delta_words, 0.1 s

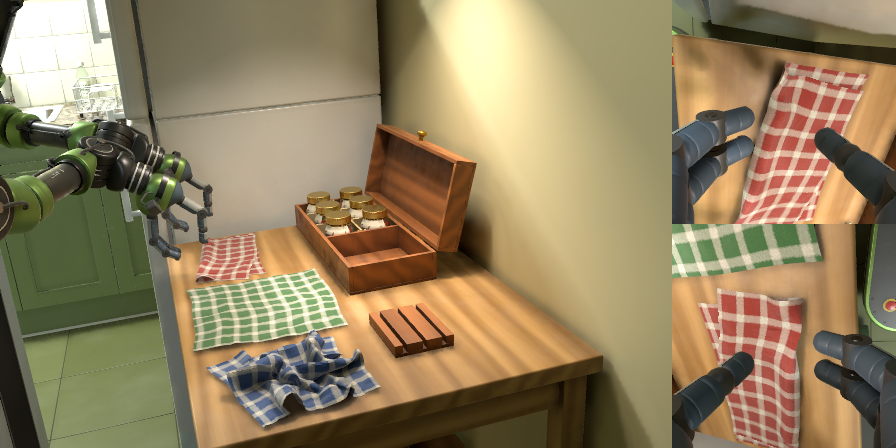R -322 448 1231, 35 93 8, -91 36 -18, 42, tips 0 -30 145, 12 29 146, -12 29 147. L -343 447 1400, 33 94 12, 88 -35 32, 43, tips 0 31 146, 12 -29 147, -12 -29 147. Base. Camera 522, -2 33 94, 100 7 0

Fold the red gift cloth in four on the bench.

R right 17 down 3 cw 1 tipleft 1 open 1t500499500i500500500m500501500 L right 0 open 1t500500500i500500500m500500500
